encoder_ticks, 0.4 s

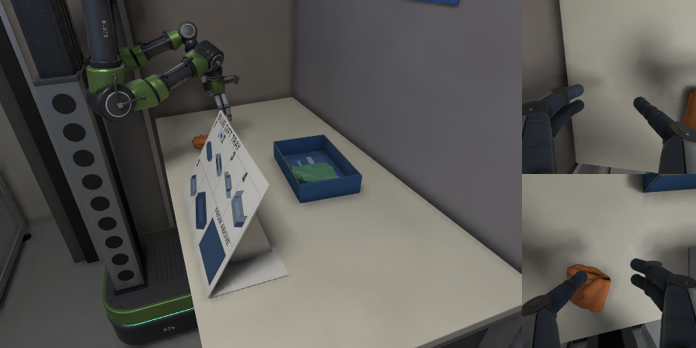R joints -27 -15 120 25 -80 119, 373 -49 146, 16 -11 -98, -8 -99 10, 57, tips 0 -38 145, 12 36 147, -12 37 146. L joints 8 -22 128 30 -100 73, 369 227 162, 31 18 -93, -14 -96 -23, 66, tips 0 42 146, 12 -41 146, -12 -41 147. Torso joints 748. Base. Camera 156 -1223 625, 24 81 -53, 95 -30 -4
1745,1877,3418,2332,1142,3398,57,0,-38,145,12,36,147,-12,37,146,2143,1795,3508,2391,913,2876,66,0,42,146,12,-41,146,-12,-41,147,748,0,0,2048

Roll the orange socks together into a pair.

1624,1918,3331,2285,1195,3562,57,0,-38,145,12,37,147,-12,37,146,2142,1795,3509,2391,913,2877,67,0,42,146,12,-41,146,-12,-41,146,748,0,0,2048
